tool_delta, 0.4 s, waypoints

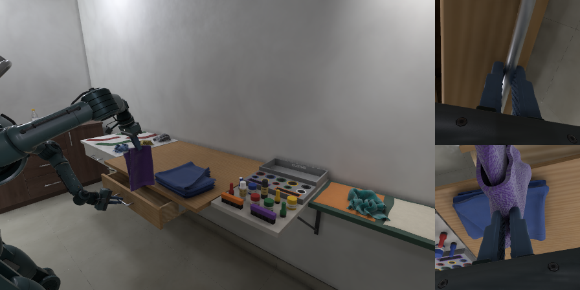R -381 315 1034, 20 95 23, -76 0 65, 8. L -567 669 1157, 58 47 66, -31 88 -35, 12. Base. Camera 1403, 0 29 96, 100 1 0

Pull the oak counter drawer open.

R500500499500500500496 L500524452500500502488 B500500500
